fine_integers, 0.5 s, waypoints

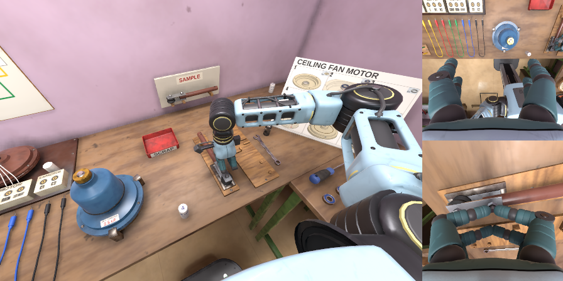R 404 -216 41, -2 -9 -100, 98 -18 -1, 3, tips 19 -10 109, 19 9 109, -19 5 107, -19 -5 107. L 412 241 459, 0 0 -100, 0 -100 0, 112, tips 19 66 131, 19 -66 131, -19 -66 131, -19 66 131. Base. Head -25 47. Camera 125 -34 516, 62 -29 -73, -42 -91 0
40423,-21616,4066,23700,19788,-1097,303,1858,-976,10853,1857,947,10881,-1857,474,10718,-1857,-529,10705,41205,24078,45912,31412,2,-30,11170,1856,6611,13104,1857,-6610,13103,-1857,-6609,13103,-1857,6614,13101,0,0,0,-4364,8205

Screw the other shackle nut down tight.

38899,-20486,4004,30726,5523,-1471,0,1858,125,9950,1857,-753,9383,-1857,-830,9517,-1857,776,9504,41202,24052,45923,31412,2,-14,11170,1856,6611,13104,1857,-6610,13103,-1857,-6609,13103,-1857,6614,13101,3,1,-1,-4360,8200
